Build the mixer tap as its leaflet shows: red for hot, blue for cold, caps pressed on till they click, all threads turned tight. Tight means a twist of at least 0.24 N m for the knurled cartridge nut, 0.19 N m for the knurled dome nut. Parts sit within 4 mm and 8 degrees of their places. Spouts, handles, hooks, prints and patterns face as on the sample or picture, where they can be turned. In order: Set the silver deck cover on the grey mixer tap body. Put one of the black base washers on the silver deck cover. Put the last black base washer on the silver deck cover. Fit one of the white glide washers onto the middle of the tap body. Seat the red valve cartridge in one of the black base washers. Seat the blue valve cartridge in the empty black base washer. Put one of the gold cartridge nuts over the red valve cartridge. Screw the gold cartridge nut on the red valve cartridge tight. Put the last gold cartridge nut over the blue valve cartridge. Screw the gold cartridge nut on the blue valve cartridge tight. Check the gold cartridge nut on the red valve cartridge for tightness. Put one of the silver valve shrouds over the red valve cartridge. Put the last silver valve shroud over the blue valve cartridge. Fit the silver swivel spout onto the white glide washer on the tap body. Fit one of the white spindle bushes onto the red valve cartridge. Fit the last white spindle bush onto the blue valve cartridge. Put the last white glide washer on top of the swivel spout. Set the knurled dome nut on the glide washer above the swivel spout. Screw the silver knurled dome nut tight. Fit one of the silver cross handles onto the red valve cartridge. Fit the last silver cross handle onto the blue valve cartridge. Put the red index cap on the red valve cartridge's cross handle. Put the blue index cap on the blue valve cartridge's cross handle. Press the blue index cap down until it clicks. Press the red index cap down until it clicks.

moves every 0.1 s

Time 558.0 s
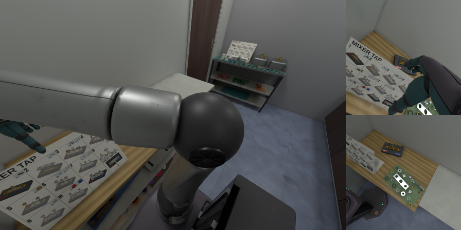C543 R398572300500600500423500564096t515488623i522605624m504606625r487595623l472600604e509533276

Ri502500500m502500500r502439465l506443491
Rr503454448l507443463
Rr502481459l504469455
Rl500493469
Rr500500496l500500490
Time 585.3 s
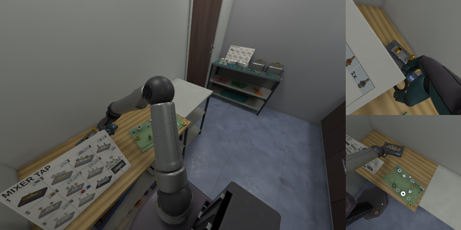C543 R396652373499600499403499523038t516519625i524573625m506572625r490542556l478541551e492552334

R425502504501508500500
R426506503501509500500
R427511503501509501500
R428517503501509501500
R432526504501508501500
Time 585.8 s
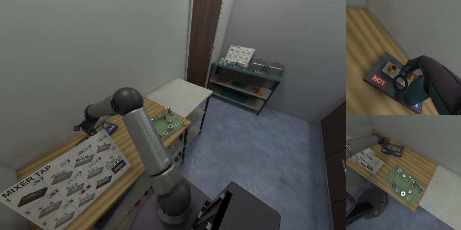C543 R367655375499600500406499534038t516519625i524573625m506572625r490542556l478541551e466560331

R438533503501507500500
R455535503501506500500
R473532501
R488521501
R497511501
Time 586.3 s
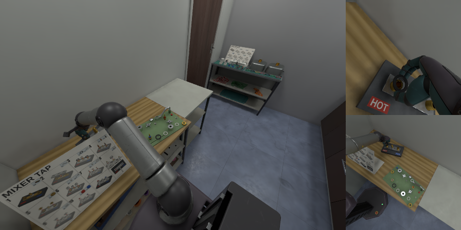C543 R353667376499600500408499540038t516519625i524573625m506572625r490542556l478541551e449574329

R500504501
hold
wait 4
R502499500
R502499501
hold
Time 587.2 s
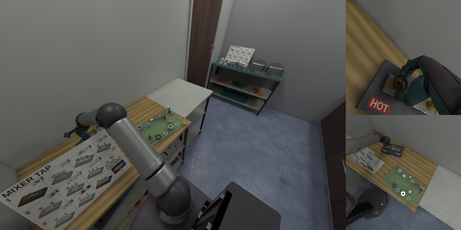C543 R353668376499600501408499540038t516519625i524573625m506572625r490542556l478541551e448574330

Rt499512498r500501499
R502499500
hold
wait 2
R501500500
R501502500500501501500
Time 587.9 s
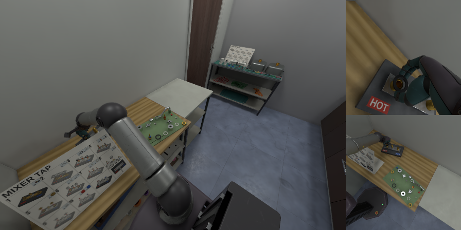C543 R353668376499600501408499540038t515519624i524573625m506572625r490543556l478541551e448574330

R501504500
R501506499
R502507499
R502507499
R502507500
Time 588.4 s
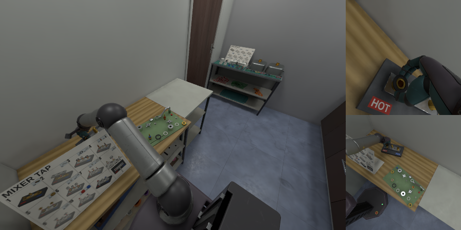C543 R353670376498600501409498541038t515519624i524573625m506572625r490543556l478541551e448575330

R501507500
R501508500
R501508500t501512498
R501506500
R501504500
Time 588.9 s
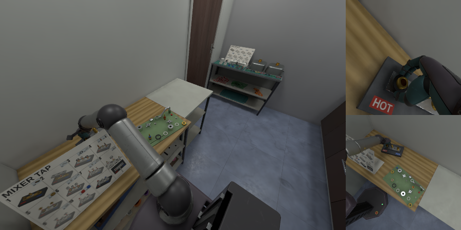C543 R353674376498600501409498541038t515519625i524573625m506572625r490543556l478541551e447577331

R501501500
hold
hold
Rt500507499i500498500m500495499
Rt500501500i500499500m500499500
Rt500498500i500502500m500502500
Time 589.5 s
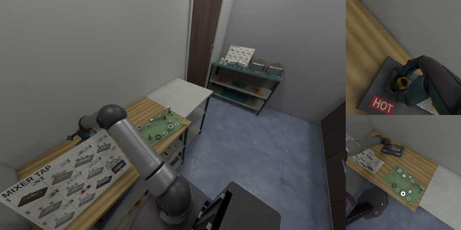C543 R353674376498600501409498541040t515518625i524573625m506573626r490543556l478541551e447577331

Rt500497500i500504500m500504500
Rt500493500i500509500m500509500r500499501l500499501
Ri500506500m500509500r500499502l501498503
Rt500496500m500505500r500498506l501498505
Rt500499500r500499504
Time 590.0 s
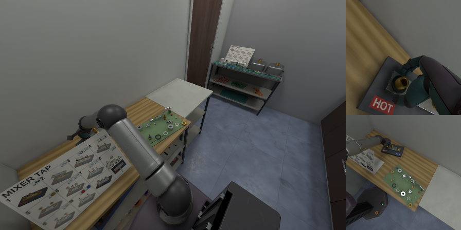C543 R353674376498600501409498541055t515511625i524581625m506582626r490541560l479539555e447577331

R501495500
R501487500r500500502l500500502
R505475500t500501500
R516460501r500500502l500500502
R530452502r500500502
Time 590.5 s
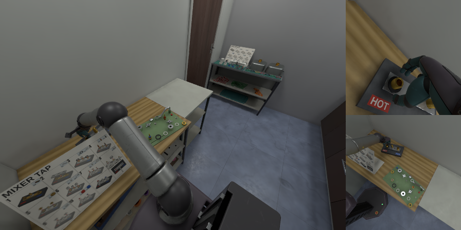C543 R355666376498600501409498541055t515512625i524581625m506582626r490541563l478539558e449574330

R548454504r500500502l501500502
R561463505r500500502
R570473506
R574480506
R576486506
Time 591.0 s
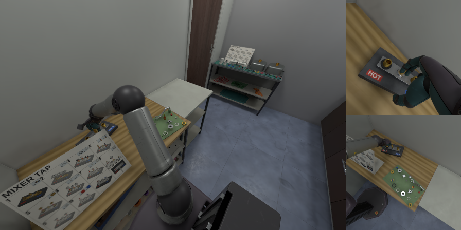C543 R376654378498600501409497541055t515512625i524581625m506582626r490541565l479539559e468557330

R577490506
R578493507
R578496507499499499500
R578498507
R577501506
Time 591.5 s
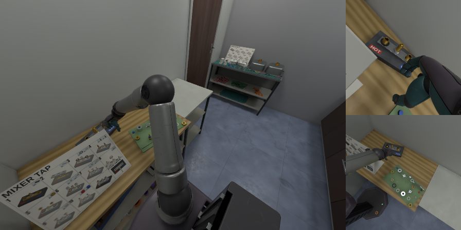C543 R408651382498600501409498541055t515512625i524581625m506582626r490541566l479539559e491549331

R577503506
R577505506500500500500
R577507506
R577510506
R576513506
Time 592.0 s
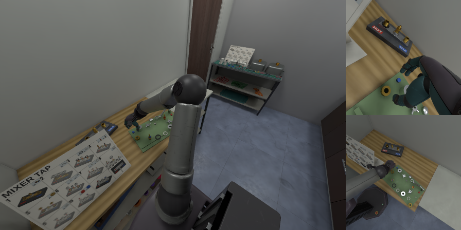C543 R438654384498600501409498540055t515512625i524581625m506582626r490541566l479539559e515548330

R576516507
R574520506
R572526506
R567535505
R557540504
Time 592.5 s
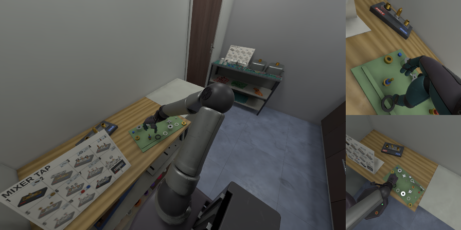C543 R464663386498600500408498540055t515512625i524581625m506582626r490541566l479539559e534554328

R540539503
R523531501
R510519500
hold
hold
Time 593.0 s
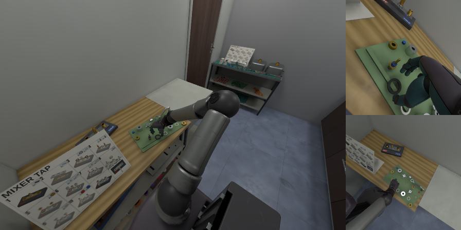C543 R471673386498600500408498540055t515512625i524581625m506582626r490541566l479539559e543562331

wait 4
R499499499
hold
hold
R499503499
R499508499
R499517499
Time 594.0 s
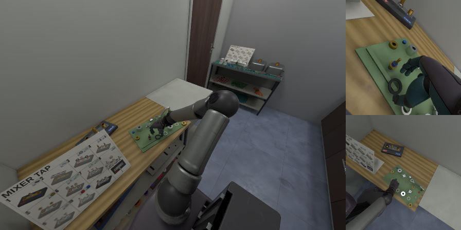C543 R471674387498600500408498540055t515512625i524581625m506582626r490541566l479539559e543562332

R500523499
R500523499
R500519499501500499500
hold
R500505499
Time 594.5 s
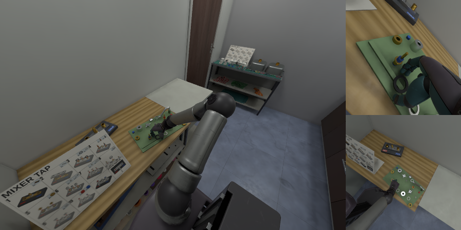C543 R471681386499600501408499540055t515512625i524581625m506582626r490541566l479539559e543567336

hold
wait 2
Rt500505500i500495500m500495500
hold
Ri500495500m500495500
R500500500t500505500i500495500m500494500
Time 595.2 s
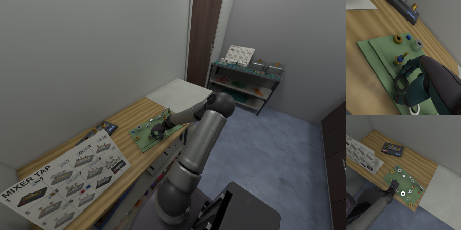C543 R471682386499600501408499540047t515515625i524576625m506577626r490541566l479539559e543567336

Ri500495500m500494500
Rt500504500i500495500m500494500
Rt499500499i500495500m500494499
Rt499502499i499500500m500499499
Rt500508499i499499500m500498499l500500499
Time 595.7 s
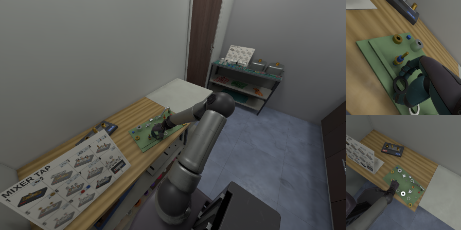C543 R471682387499600501408499540041t515515624i524571625m506571625r490541566l479539559e543567336

Rt501513498i499498499m500497499r500500497l500500498
R500499499t501514498i500495499m500495498l501500497
R499494499m500494498r500500497
R499487499i500494499m500493498r500500497l501501497
R500481499i499494499
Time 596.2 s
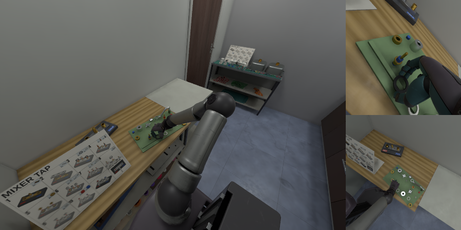C543 R471681387499600501408499540038t516518624i524571625m506572625r490541562l479539556e543567335

R500477499r500500497l500500498
R500477499l500500498
R500479498r500501497l500500498
R500485499
Rr500501498l500501498
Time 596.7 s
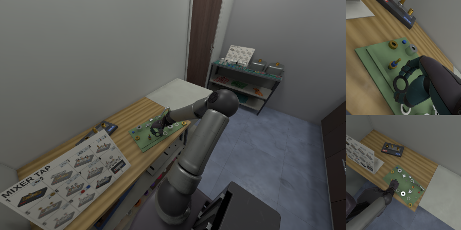C543 R471673387499600501408499540038t516518624i524571625m506572625r490541558l479540553e542561331

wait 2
Rr499501499l500501499
hold
R499498499
R496492500
R488485501
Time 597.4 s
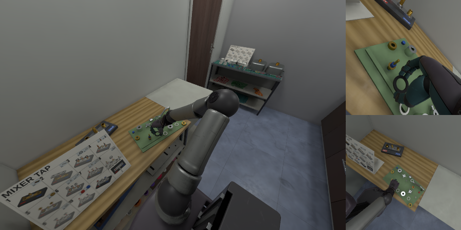C543 R471671387499600501408499540038t516518624i524571625m506572625r490542556l478541551e542560330

R471478505
R453475508
R438476511
R431480512
R427484512
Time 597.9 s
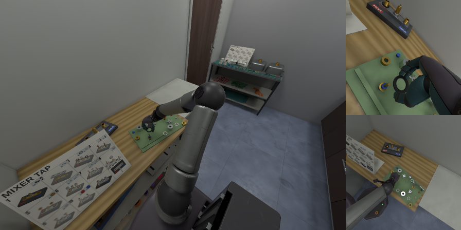C543 R454663390499600501408499540038t516518624i524571625m506572625r490542556l478541551e528555333

R426487512
R426489513
R426491513
R426493513
R426495513
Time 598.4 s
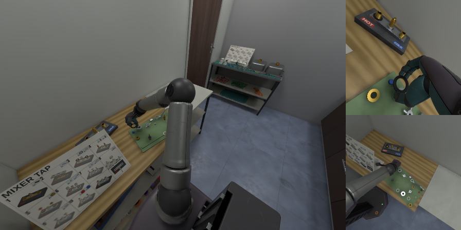C543 R428660397499600500409499540038t516518624i524571625m506572625r490542556l478541551e507557340

R426497513
R426498513
R426499513
R426500513
R426503513
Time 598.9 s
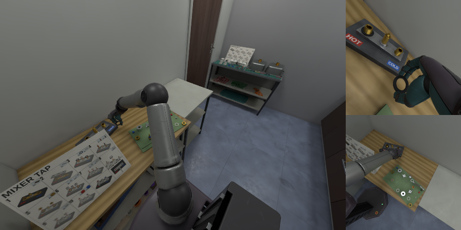C543 R399660403499600500409499540038t516518624i524571625m506572625r490542556l478541551e484564344

R426505512
R427510512
R430513512
R445517509
R462517506
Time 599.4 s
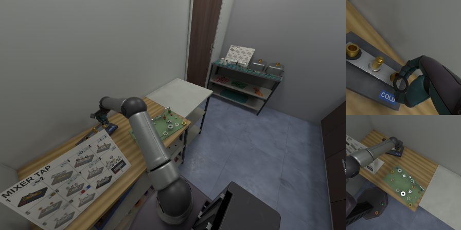C543 R371664408499600500409499540038t516518624i524571625m506571625r490542556l478541551e461582346

R480513503
R492507502501500501500
hold
R500500500
hold
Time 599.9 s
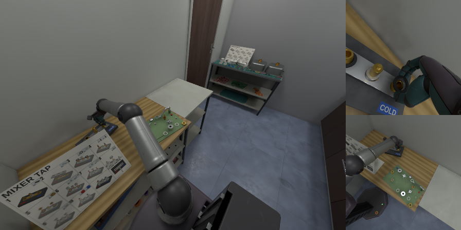C543 R366668409499600501409498540038t516518624i524571625m506571625r490542556l478541551e457587346

hold
R501500499
R501502500
R501504500
R501506500
R501507499
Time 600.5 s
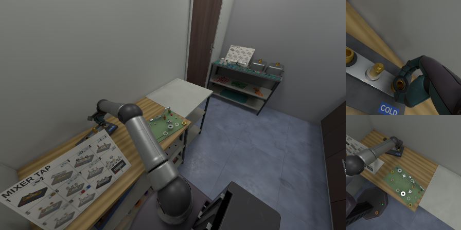C543 R365669409499600501409498540038t516518624i524571625m506571625r490542556l478541551e457588346

R501507499
R501507499
R501507500
R501508500
R501507500
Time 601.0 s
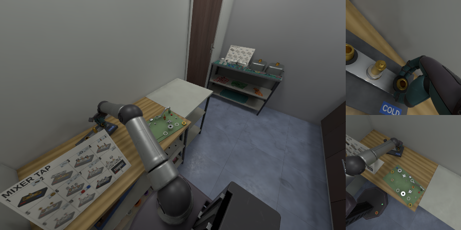C543 R366672409499600501409498540038t516518624i524571625m506571625r490542556l478541551e457590347

R501507499
hold
hold
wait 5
R502499500
hold
